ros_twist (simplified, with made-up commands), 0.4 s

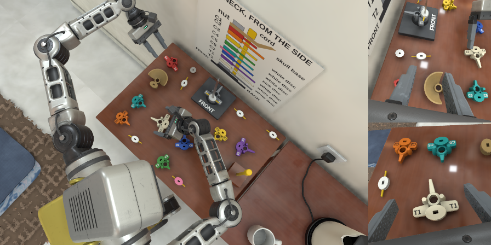R 323 192 68, -41 59 -69, 82 57 0, 100. L 443 408 187, 19 -66 -73, -96 -27 0, 40. Base. Camera 263 -67 1117, 12 19 -97, 86 -52 0

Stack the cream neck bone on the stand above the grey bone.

right_twist: {linear: {x: 0.005, y: -0.001, z: -0.084}, angular: {x: 0.00, y: 0.00, z: -0.02}}
right_gripper: {position: 0.100}
left_twist: {linear: {x: 0.000, y: 0.000, z: 0.000}, angular: {x: 0.00, y: 0.00, z: 0.00}}
left_gripper: {position: 0.040}
cmd_vel: {linear: {x: 0.000, y: 0.000}, angular: {z: 0.000}}
